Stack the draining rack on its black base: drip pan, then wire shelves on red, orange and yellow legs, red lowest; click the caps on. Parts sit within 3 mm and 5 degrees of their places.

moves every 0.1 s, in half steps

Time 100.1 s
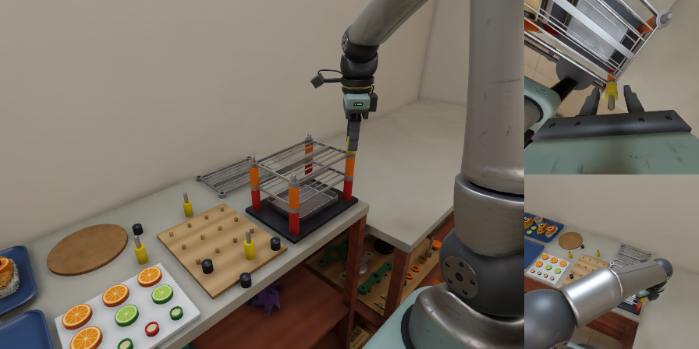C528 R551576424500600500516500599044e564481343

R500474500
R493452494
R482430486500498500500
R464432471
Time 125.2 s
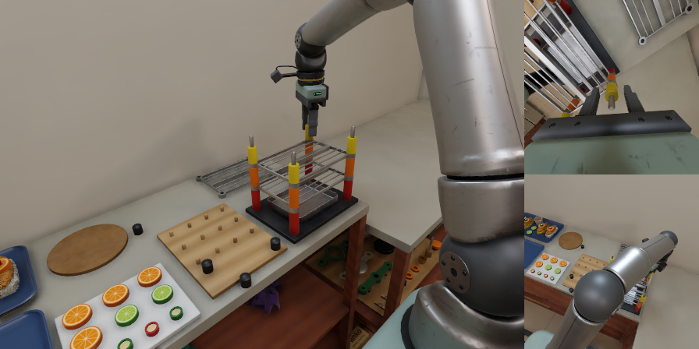C528 R529576450500600500481500598045e559491368

R493452503500498500500
R480434509500496500500
R461444521500490500500
R440476533500484500500
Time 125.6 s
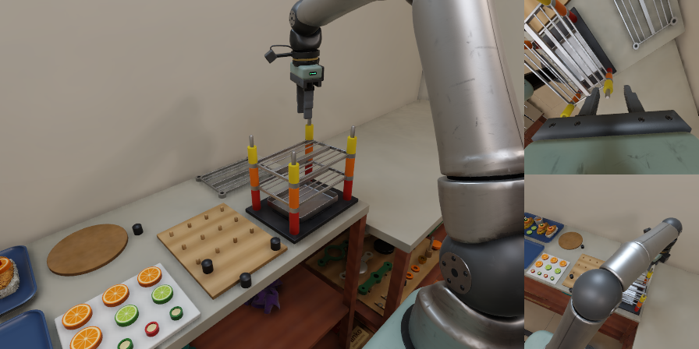C528 R524563452500600500477500597045e558492369

R425512542499480498500
R418538543500478500500
R418554541501476502480
R420564542500474500500
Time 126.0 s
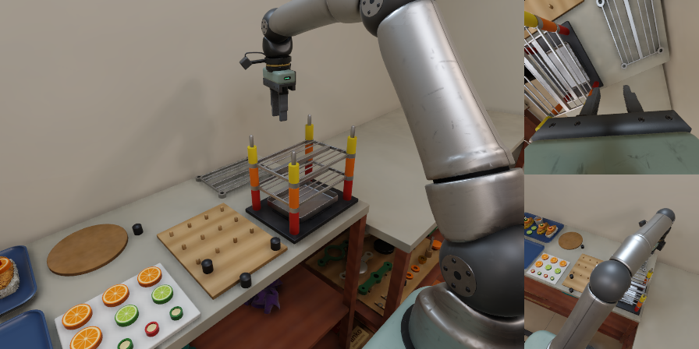C528 R507570461500600500461500592027e549503382

R424568540500474500500
R428572539500476500500
R431574537503476501500
R435582535503476501500
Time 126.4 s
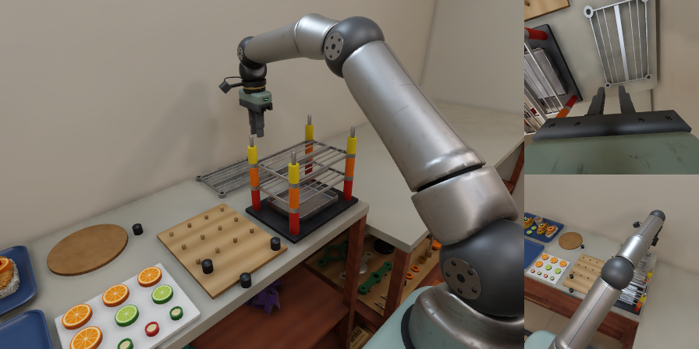C528 R491586470500600500444500583025e538519393

R447580527501482502500
R463576520500490500500
R479556512502494499500
R491532504
